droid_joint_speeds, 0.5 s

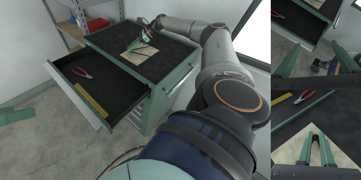R joints 87 72 -98 59 -39 59 -73, 551 -477 140, 54 50 -68, 68 -73 -1, 17. L joints 65 37 -29 131 -82 85 35, 329 34 334, 14 -78 -61, -81 -44 38, 80. Torso joints 374. Camera 92 -54 535, 43 -44 -79, -72 -69 0

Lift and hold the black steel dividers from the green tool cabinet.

[0.08, 0.34, 0.16, 0.68, 0.21, -0.15, 0.53, 1.00, -0.40, -0.35, -0.18, -0.40, -0.08, -0.40, -0.53, 0.00, 0.000]
